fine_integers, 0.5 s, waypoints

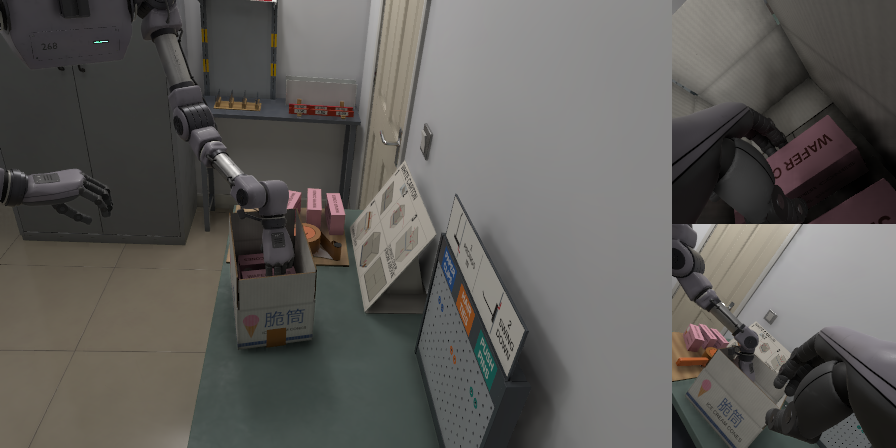R 561 -153 1232, 5 49 -87, 10 86 50, 22, tips 15 28 125, 22 65 125, 5 66 125, -12 66 122, -32 67 109. L 592 246 917, -13 7 -99, -90 40 14, 51, tips 14 -14 124, 23 -80 125, 5 -80 126, -12 -42 57, -27 -39 52. Base. Camera 1514 -385 1803, -62 57 -53, 64 77 8
56098,-15259,123161,1743,30072,7988,2239,1491,2805,12463,2210,6522,12499,500,6566,12513,-1245,6582,12157,-3219,6670,10914,59183,24573,91721,16691,-25721,-1930,5056,1450,-1449,12440,2348,-7998,12547,500,-8013,12559,-1166,-4196,5732,-2750,-3911,5236,0,0,0

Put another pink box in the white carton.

56108,-15237,123144,1743,30072,7991,2265,1484,2864,12466,2248,6530,12504,500,6578,12519,-1237,6587,12154,-3195,6679,10911,59183,24573,93721,16577,-25803,-1940,5859,1447,-980,12439,2354,-8459,12546,500,-8375,12558,-1166,-4096,6232,-2750,-3812,5636,0,0,0
